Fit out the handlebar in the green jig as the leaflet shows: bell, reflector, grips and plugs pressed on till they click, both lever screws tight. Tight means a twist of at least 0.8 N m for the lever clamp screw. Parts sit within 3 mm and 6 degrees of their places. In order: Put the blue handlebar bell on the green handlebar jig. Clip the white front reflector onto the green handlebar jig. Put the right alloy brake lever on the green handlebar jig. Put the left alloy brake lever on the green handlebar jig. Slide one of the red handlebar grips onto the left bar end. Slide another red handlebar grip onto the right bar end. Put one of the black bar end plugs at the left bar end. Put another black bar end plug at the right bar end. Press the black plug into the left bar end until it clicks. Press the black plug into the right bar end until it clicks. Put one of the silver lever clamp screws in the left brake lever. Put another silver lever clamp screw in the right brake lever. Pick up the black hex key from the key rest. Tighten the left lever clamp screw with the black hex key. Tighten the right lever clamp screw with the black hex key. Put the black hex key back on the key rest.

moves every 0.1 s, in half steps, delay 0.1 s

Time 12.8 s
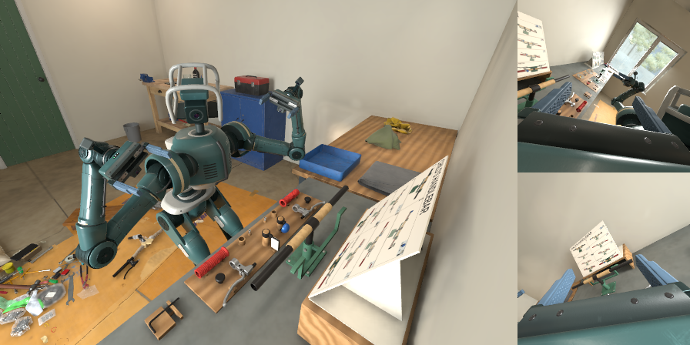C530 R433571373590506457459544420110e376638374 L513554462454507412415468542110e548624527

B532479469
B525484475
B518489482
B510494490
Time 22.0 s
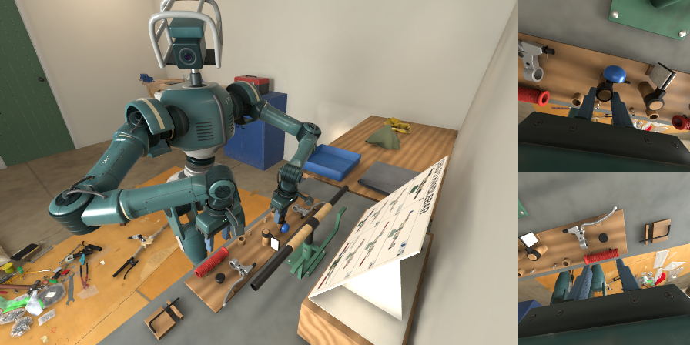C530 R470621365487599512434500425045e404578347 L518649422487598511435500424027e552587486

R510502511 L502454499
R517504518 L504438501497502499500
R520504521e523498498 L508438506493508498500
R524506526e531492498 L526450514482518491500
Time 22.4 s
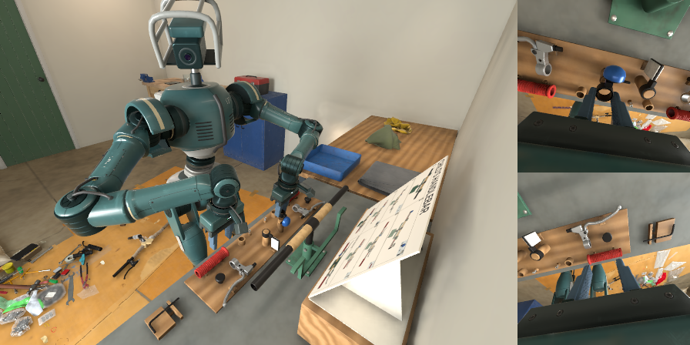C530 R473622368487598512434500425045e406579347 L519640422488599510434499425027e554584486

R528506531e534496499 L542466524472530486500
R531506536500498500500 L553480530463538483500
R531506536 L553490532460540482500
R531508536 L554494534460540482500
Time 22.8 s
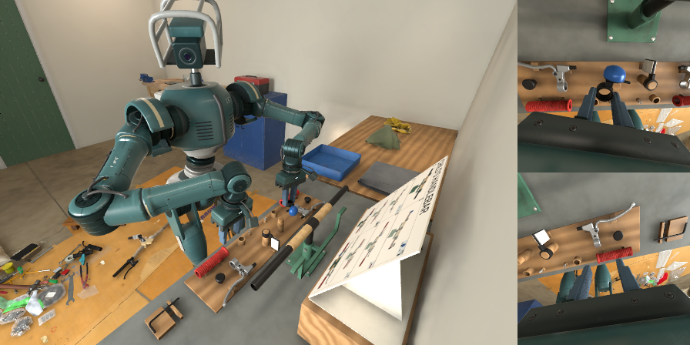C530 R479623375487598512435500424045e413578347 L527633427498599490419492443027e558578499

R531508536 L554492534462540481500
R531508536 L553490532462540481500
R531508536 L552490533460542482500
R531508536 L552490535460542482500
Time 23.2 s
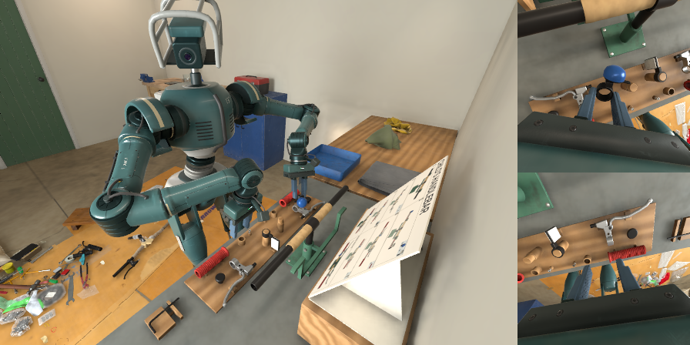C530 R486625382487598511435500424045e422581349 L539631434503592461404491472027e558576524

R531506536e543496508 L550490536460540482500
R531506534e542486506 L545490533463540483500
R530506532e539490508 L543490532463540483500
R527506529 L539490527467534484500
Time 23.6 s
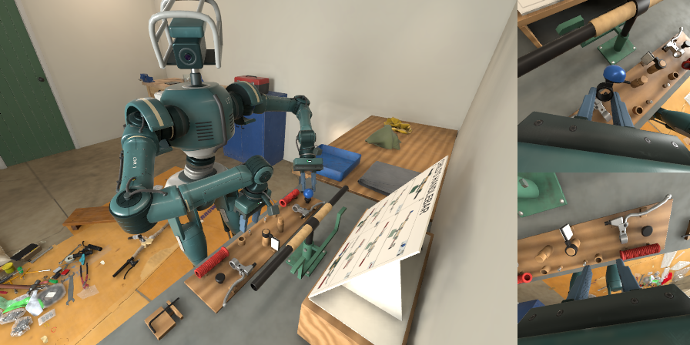C530 R492626389487598511435500424045e431580351 L549629441498577437400500502027e551571548

R523506524 L534490524472528486500
R520506521 L529492522475526488500
R518506521 L529492522475526488500
R518504521 L528492520475524490500
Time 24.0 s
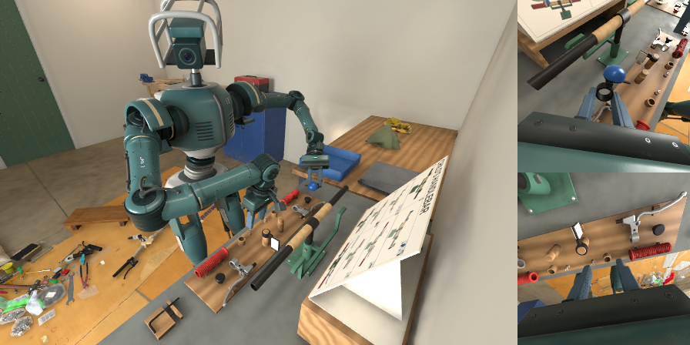C530 R497628394487598512435500424045e437581353 L556627446491563423403512521027e545568557

R518504521 L528492520477526489500e489512510
R520506521 L528494520475528488500e490520508
R524510526 L537496521469532485500e497530497
R527514529 L547496520463538483500
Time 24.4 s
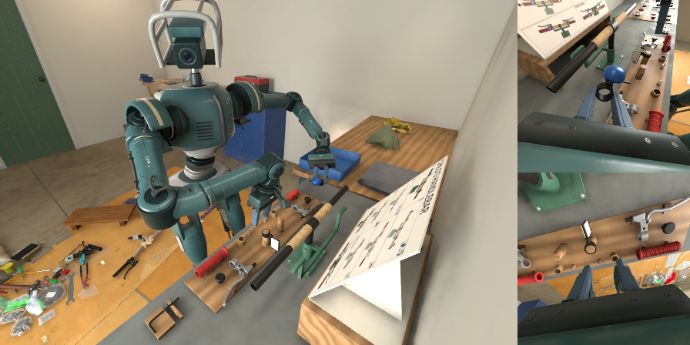C530 R501629399487598512435500424045e442582355 L562626451480550415410524535027e543570560

R523520524 L558502514458542483500
R514524516500498500500 L563510506458540483500
R507524508 L561516498464536483500
R503520501 L554520492471530484500
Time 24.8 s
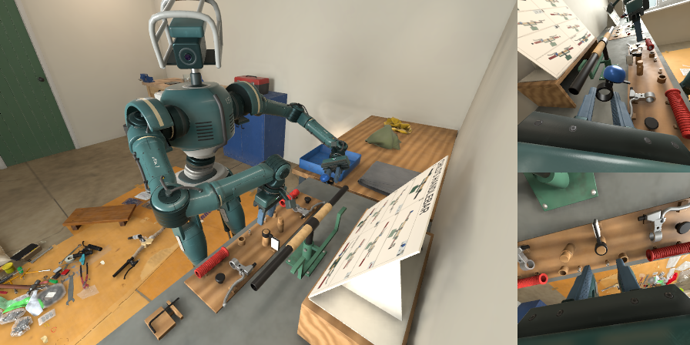C530 R505633404486598511436500423045e448584359 L575627454460527412426547548027e545582552

R500516500 L549520489475526488500
R498514501 L543518489480522490500
R500512500 L535514490485518493500
L516508492492510494500
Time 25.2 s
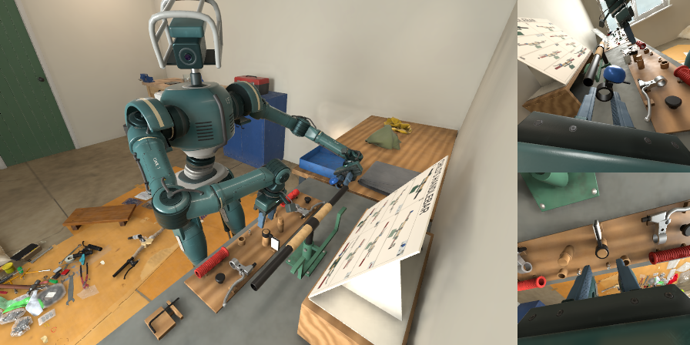C530 R505636404487598511436500423045e448585360 L585631452447516417440562550028e551593531

L505504496
hold
L500500500
hold
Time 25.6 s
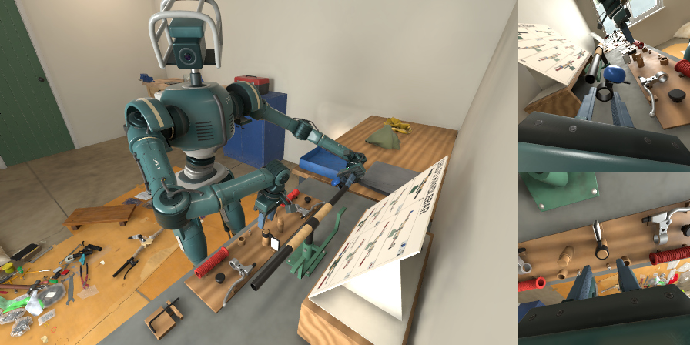C530 R505637404487598511436500423045e448586360 L586631451445514418442565550028e552595522

hold
R498516501
R498532501
R498542501500498500500
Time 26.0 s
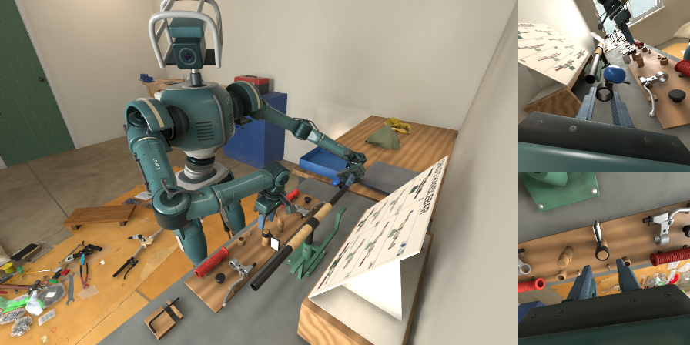C530 R505639404487598511436500424045e447586360 L586632451445515418442565550028e552595522

R499542503
R499540503500498500500
R499532503
R499518503
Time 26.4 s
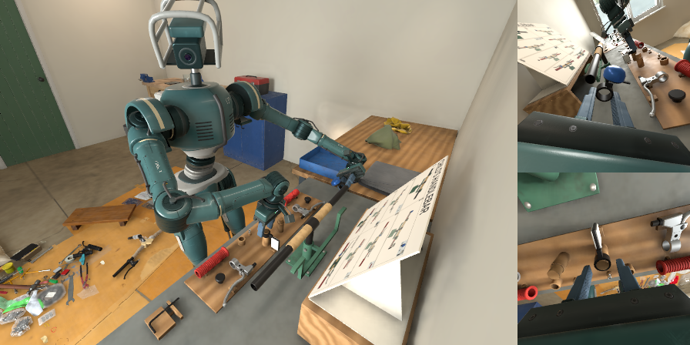C530 R505648404486598511437500423045e447590361 L586632451445515418442564550028e552594523

hold
hold
R500498500498500501460
R500498500498500501460
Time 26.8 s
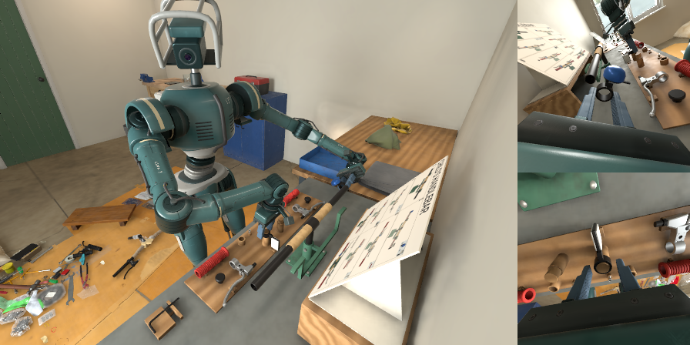C530 R505649404486598511437500423045e447591361 L586631451445515418442565550028e552594523

R500500500500500500460
hold
hold
hold
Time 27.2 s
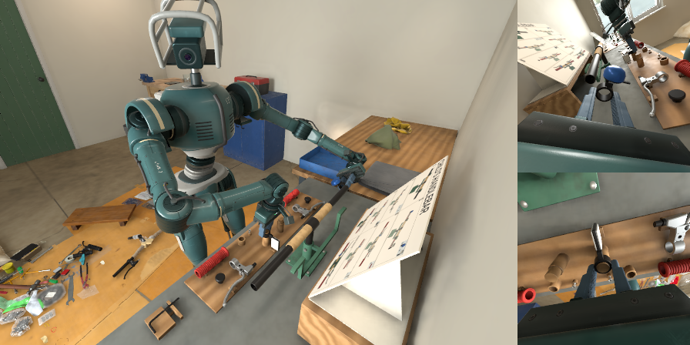C530 R505649404486598511437500423028e447591362 L586631451445515418442565550028e552594523

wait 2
R500478500
R499456498500498500500
R501438496499496496500
R497438491497494492500
R491450474496482482500
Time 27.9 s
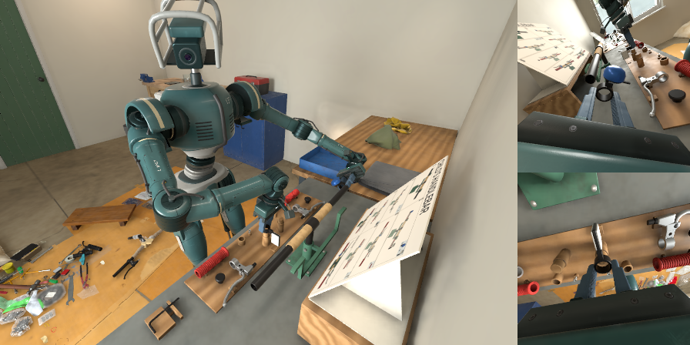C530 R504641404487599510438500422028e447588360 L586632451445515418442564550028e552595522

R482466455492470471500
R479482444491462463500
R477488440490460459500
R476492443490460459500
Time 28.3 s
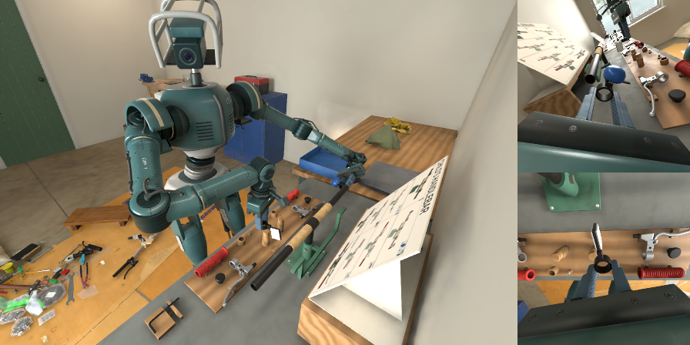C530 R501633396505600504454506411028e435583353 L586632451445515418442565550028e552595522

R476492443490458459500
R476492443490458459500
R476490443490460459500
R474490443489458457500
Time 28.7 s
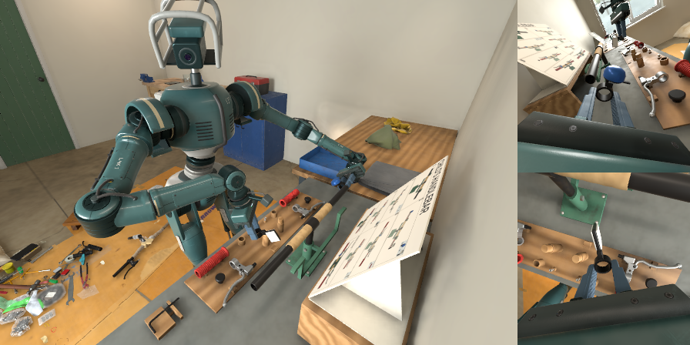C530 R496631384534594503485508401028e411580348 L586631451445515418442565550028e552595522

R475490445489458457500
R475490447490458459500
R474488450490458459500
R476490455491464463500
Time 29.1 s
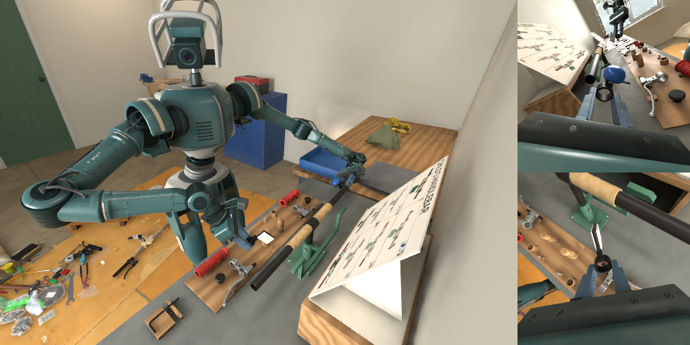C530 R491629372558580510517500401028e386574350 L586631451445515418442565550028e552594522

R480490460493470468500
R484492465492472471500
R484492467493474473500
R482494466493474473500
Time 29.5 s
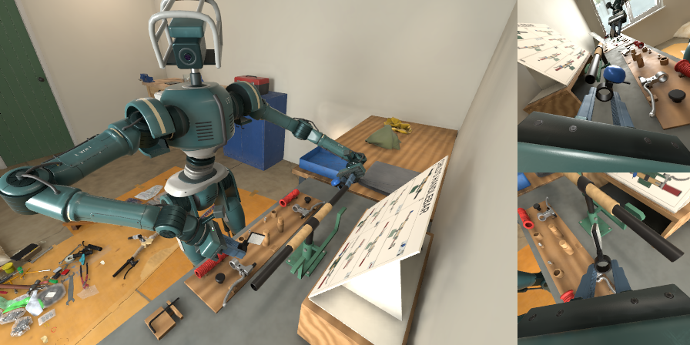C530 R487627363572566522538488408028e375569354 L586631451445515418442565550028e552594523

R484492465493472473500e484508510
R486494460491468469500e494528508
R486496454489464463500e508540504
R492502446490460459500e525558500
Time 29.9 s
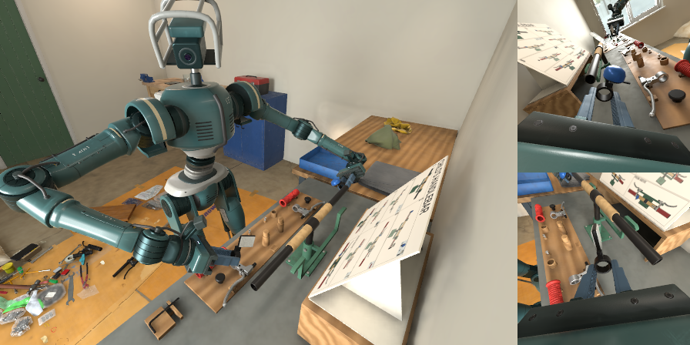C530 R483626355579552533552474418028e372571356 L586631451445515418442565550028e552594522

R502506438489458457500e554572492
R510514437490460459500
R518518441490466465500
R520522447492472471500
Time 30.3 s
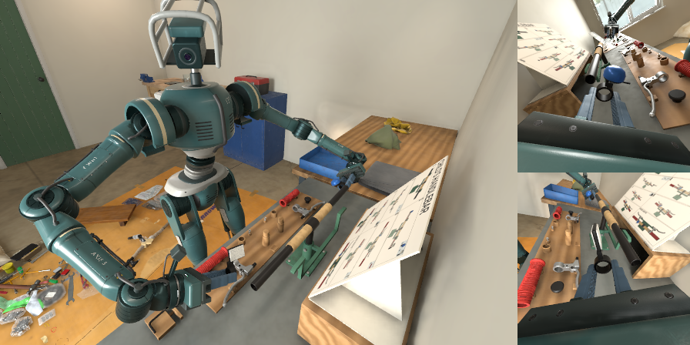C530 R483627343579531553561452438028e382585355 L586631451445515418442564550028e552594522

R520518453492476475500
R517516463493480481500
R512510479496488489500
hold
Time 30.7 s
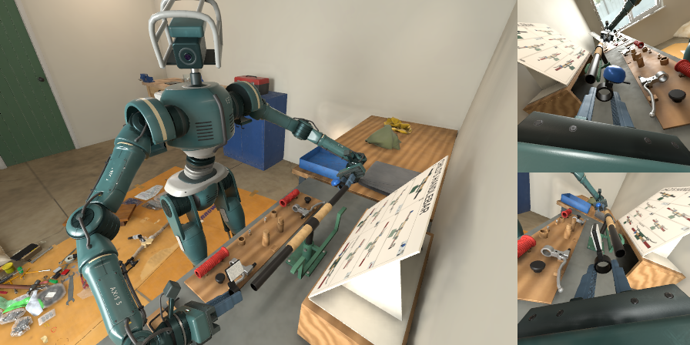C530 R486631333573519566561437451028e404595354 L586632451445515418442564550028e552594522

hold
hold
R511492496 L504490488
R525482493 L509482478
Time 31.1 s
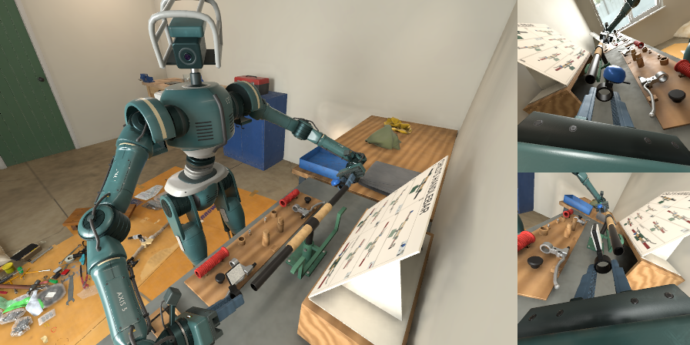C530 R487631332572519567560436453028e407595354 L586631451445515418442565550028e552594522

R533476493 L512478473499502503500
R532480495 L510480473499500503500
R523486500 L503486478
R517492507 L496492482
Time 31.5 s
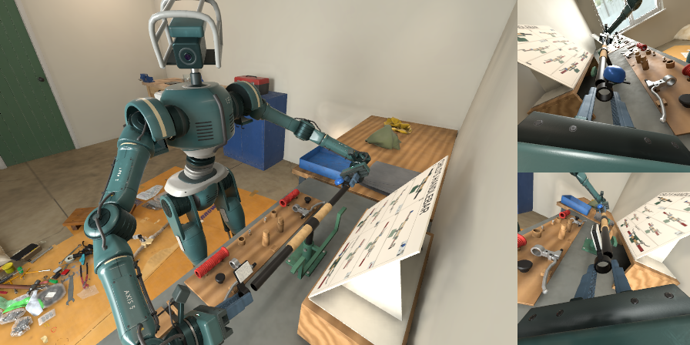C530 R492627331572519567561436453028e412594353 L588628446444514418442564550028e553593517

R512498511 L492498488
R510500511 L490500489
R510500511 L490500489
R510500511 L490500489
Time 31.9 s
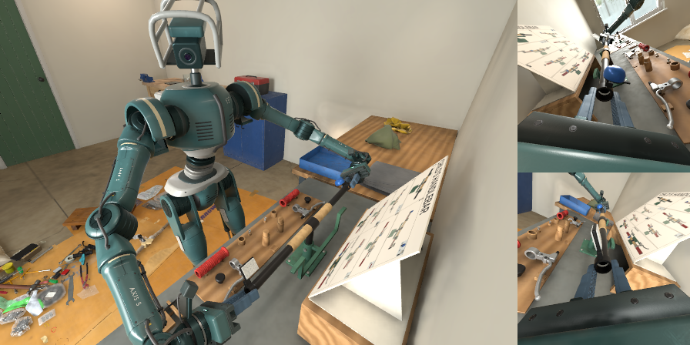C530 R495626333572519567561436453028e412594353 L587627443445514418442564550028e553593518

L494500494
hold
R500500500
hold
R501500502500498500508 L497498497500502500508
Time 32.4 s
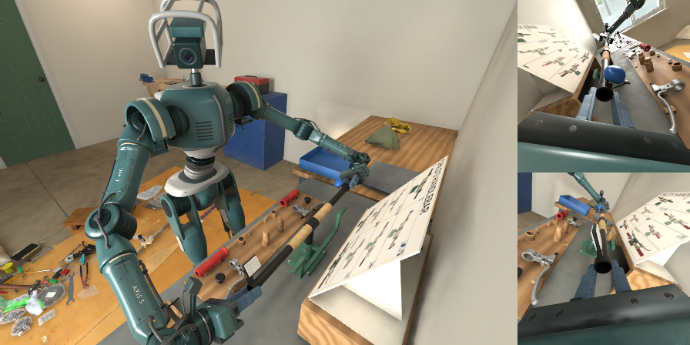C530 R497626334572519567561436453028e412594353 L586627442445514418442564550028e553594519

R511500513 L489498487
R519500523499500503500 L480500477500500500500
R518500521496506508500 L481498477508494497500
R511500513493512515500 L485498482520488495500
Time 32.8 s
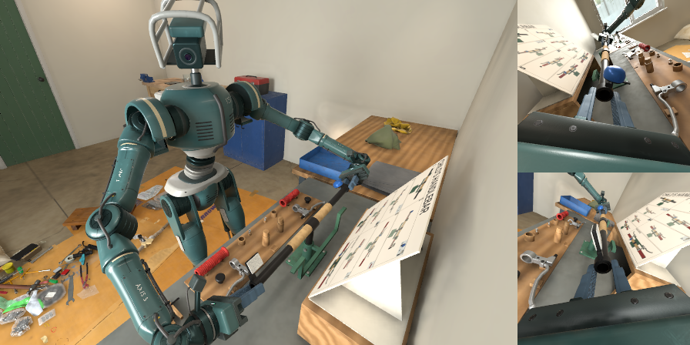C530 R499626337571520567561436454028e411595354 L584627440445514418442564550028e553594520

R507500508489514523500 L493498492527484493500
R504500505489516529500 L497498497529482492500
R503498503489516529508 L499498498529482492500
R501498502487518530500 L502496499532480493500
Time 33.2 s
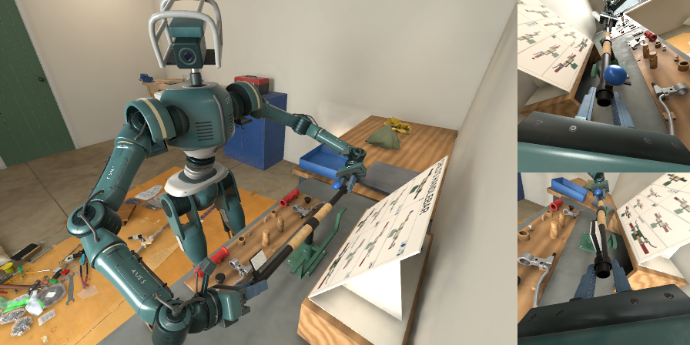C530 R500627338573535558566443451029e402591352 L582627437454532417440557555028e552590531

R501498502487518530500 L502496499532480493500
R500496500489516529500 L503496501529482492500
R498496501489516529500 L503494501529482492500
R497496499490516527500 L501494502528482495500
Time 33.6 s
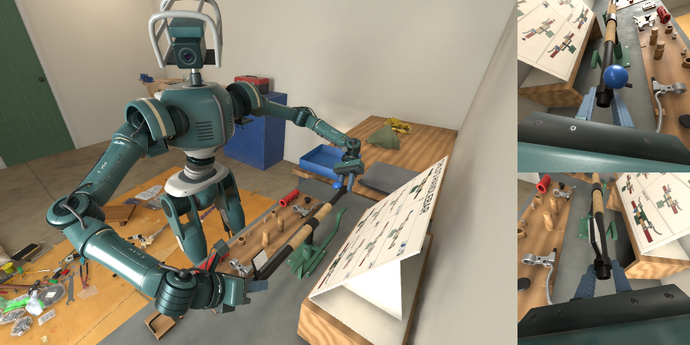C530 R500627339570556545571454447029e397584350 L582627437468554422435548559028e553582538

R498496501495510516500 L500494500518488498500
R501496502502504506500 L499494498507494502500
L499494498501498504500
hold
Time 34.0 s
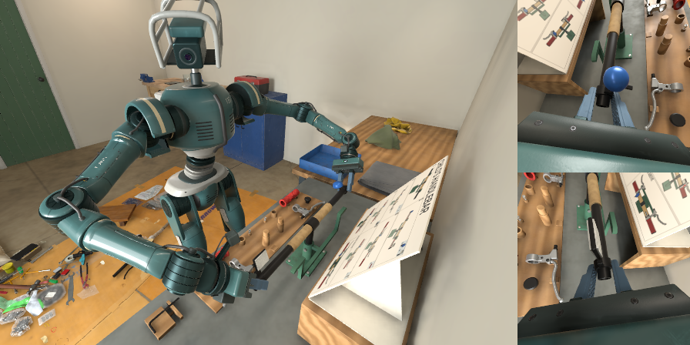C530 R500627339565567537573461443028e396580349 L582627438476565428431540560028e554577539

R501496502502500499500
hold
R503496503502500499490 L496494495499500503490
R512496515507500508500 L486494484505500509500
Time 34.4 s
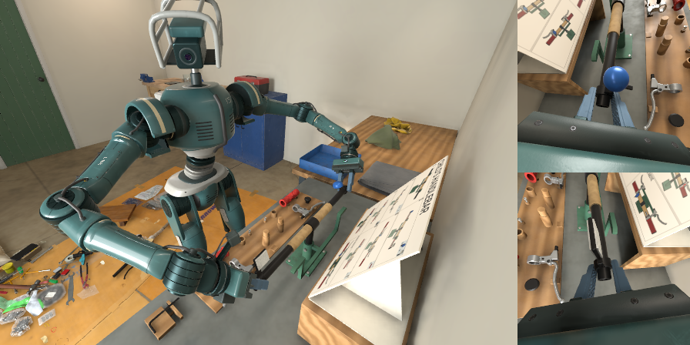C530 R500627339564567538573462443028e397580349 L581627438476566429430539560028e554577539

R522498528514500516500 L474494469512500517500
R530498538520500523500e551494493 L464494457517502524500e518494449
R533496539521502524500 L460494452518500528500
R536496543523502524500 L461494454521500529500
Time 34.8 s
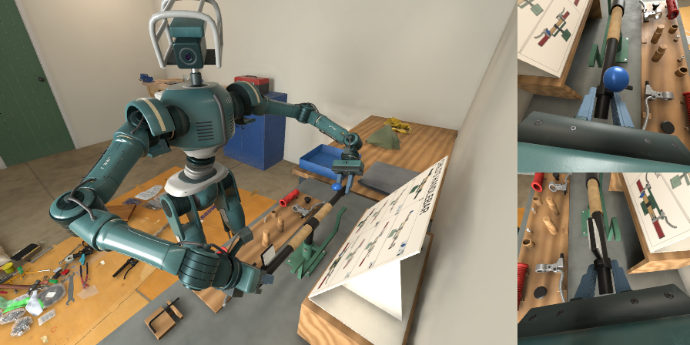C530 R504627344557570544576475440028e404580348 L577627433469569435427526563028e556577532

R536496543523500524500 L463494455520500527500
R539496546519500519500 L461494454516500522500
R539496546513502514500 L460494452510498516500
R535496539 L466494457503498509500
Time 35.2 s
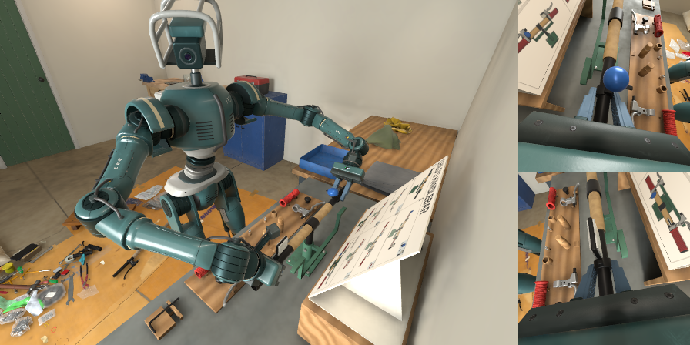C530 R512627353544571555579498439028e416580348 L569627424456571446424503565028e559577520

R529496530 L473494465
R519496517 L484494478
R508496506
L499494496
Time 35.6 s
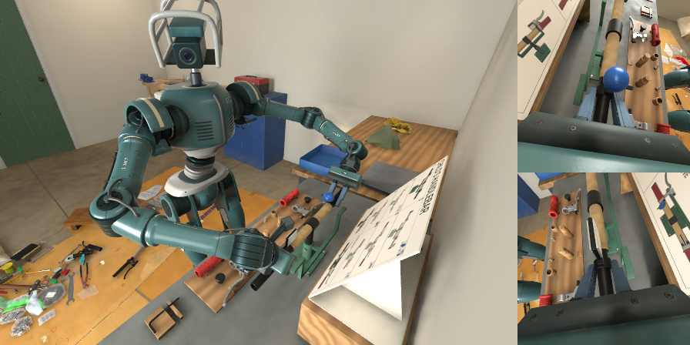C530 R517627360542571557578503438028e422581349 L564627417453571447424498565028e559578515

hold
R504496501
R509496507500500494500 L495494491497500503500
R515498514498500488500 L488494485496500506500
R516498516 L485496480495500504500
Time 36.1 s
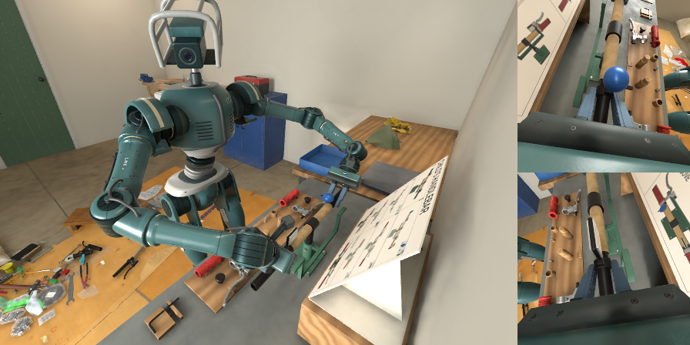C530 R518627361543570556579501438028e422581349 L563627416453570447424498565028e559578514

R513498513 L485496482
R513498513501500497500 L488496483
R517498518 L485496480
R520498521 L481496477
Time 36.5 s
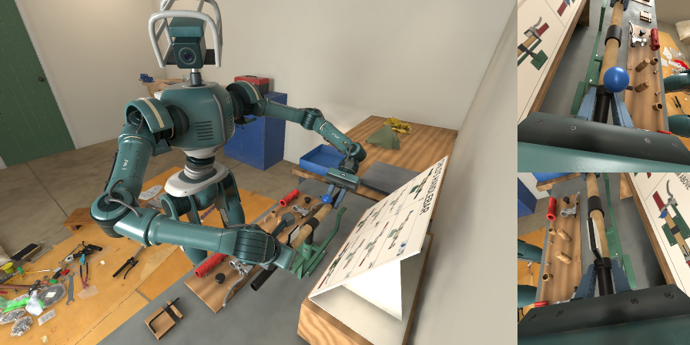C530 R520627363545570555578499438028e422582349 L561627414453570446424498564028e559579513

R520498523 L478496474
R521498524
hold
hold
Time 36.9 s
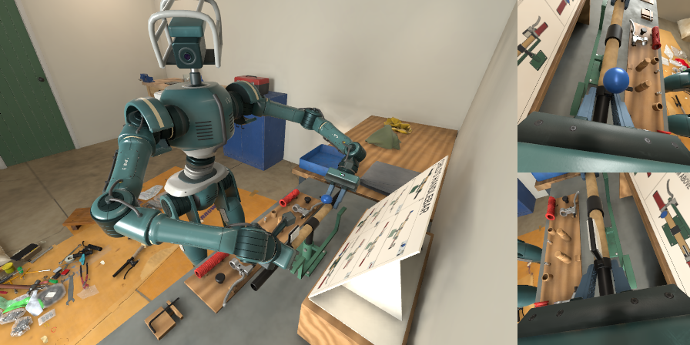C530 R520627363545571555578499437028e422582349 L561627414453571447423498564028e559578512

R514498516 L486496484
R507498508 L493496492
R501498502 L497496499
R497498497 L504496505
R496498495 L505496507
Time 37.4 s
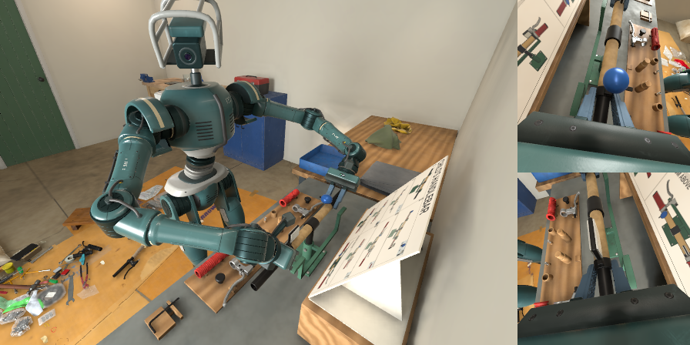C530 R520627363545570555578499438028e422582349 L561627414453570446424498565028e559579513

hold
hold
R497498497 L503496503
R497500499499500498514 L503498501498502501514
hold
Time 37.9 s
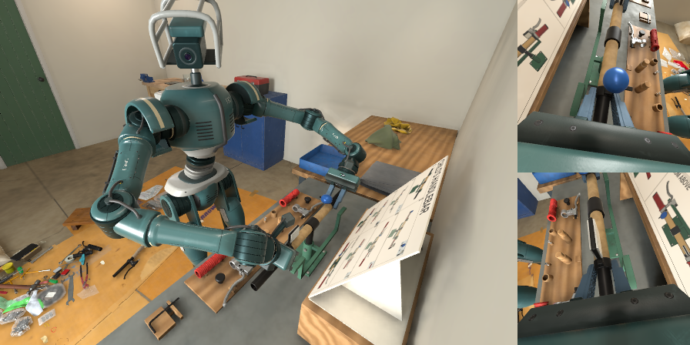C530 R520627363545569556578499438028e421582349 L561627414452569446424498565028e559579513

hold
hold
R499498496 L501500504
R489484487 L509486514
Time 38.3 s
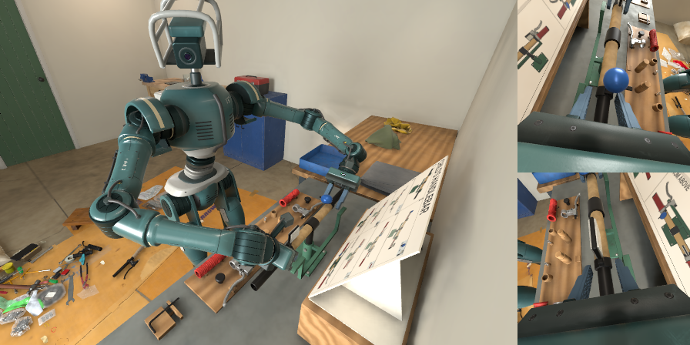C530 R519627363546569556578498438042e421582349 L561627414452568446424498565042e559579513

R480470477 L517472526
R464464476498500501500 L517464538504500499500
R452466485495500504540 L508466548507500495540
R434482512489500510540 L479482562511500490540
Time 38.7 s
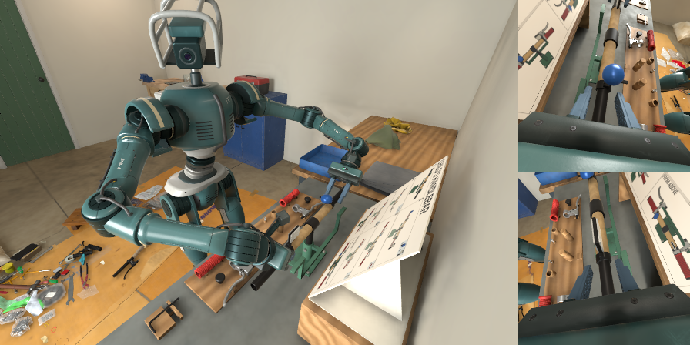C530 R515622359546569555578498438042e417580348 L564622419452569446424498565042e559577517

R421500540484502516540 L449502573516500484540e493466577
R413516553481502519540e429470497 L434516578519500481534
R413528553479502520500 L431528577521500482500
R425554547479502520500 L441554567521500482500
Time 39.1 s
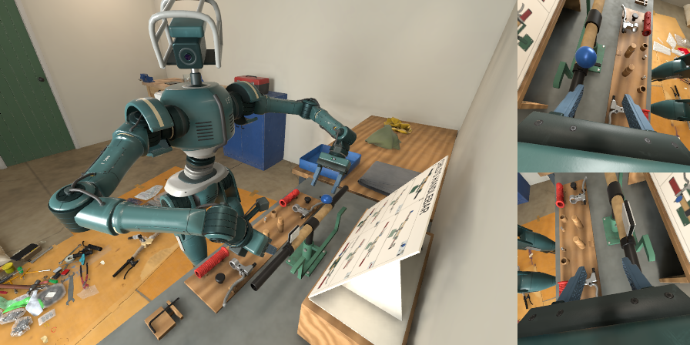C530 R500621365539579547577499437069e403574347 L556621433460579454424499565075e558570531

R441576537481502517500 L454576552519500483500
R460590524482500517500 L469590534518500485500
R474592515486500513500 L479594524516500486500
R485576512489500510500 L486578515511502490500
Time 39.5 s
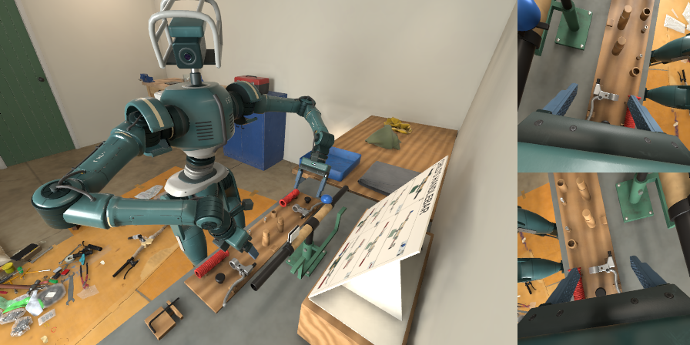C530 R487635373529589534577499436091e397574348 L546636445471589465423500564091e556571537

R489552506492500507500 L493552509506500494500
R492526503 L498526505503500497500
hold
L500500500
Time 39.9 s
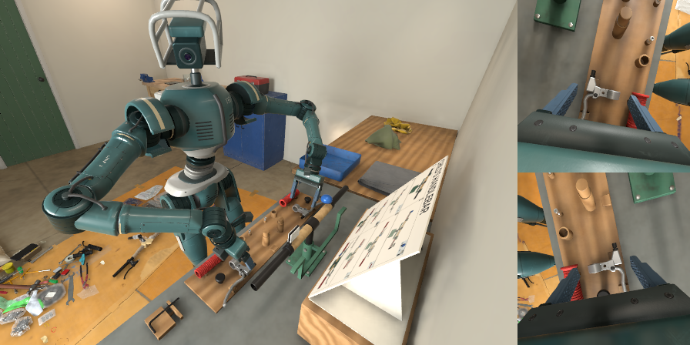C530 R484647375524593529577500436091e399578348 L544648447475592471424500565091e556575535

hold
R499502498500498500500 L500502500
R488510489500488500500 L500516500
R474522481500476500500 L498530501
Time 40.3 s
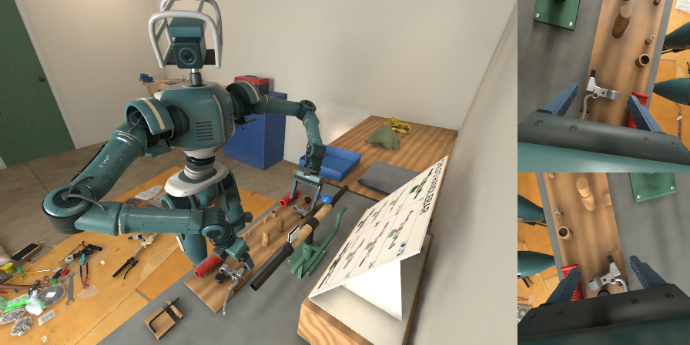C530 R484647374524593529577500436091e399578348 L544648447476592471424500565091e556575535

R466534476500470500500 L496540501502500499500
R468540475500472500500 L498542501
R480544484501482502500 L498540501
R490542495501492502500 L498532501
